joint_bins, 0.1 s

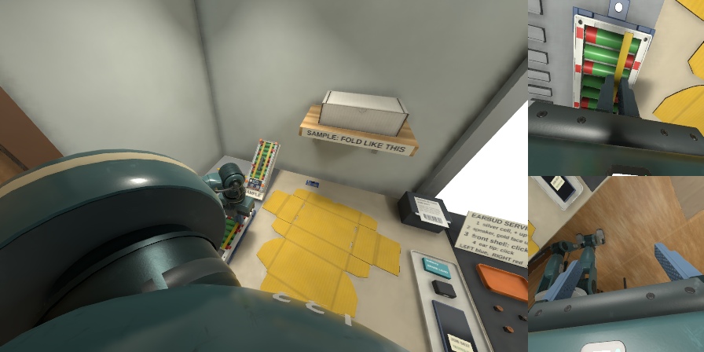R joints 30 107 -6 123 -63 102 -150, 284 -395 366, 0 0 -100, 0 -100 0, 110. L joints -26 50 13 124 -130 96 42, 275 395 41, 1 1 -100, 42 -91 0, 9. Torso joints 443. Base. Head 47 41. Camera 87 61 576, 51 55 -66, 73 -68 0

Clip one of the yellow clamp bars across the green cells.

128 128 128 128 128 128 128 255 129 128 127 128 128 129 128 0 128 128 128 128 128 128
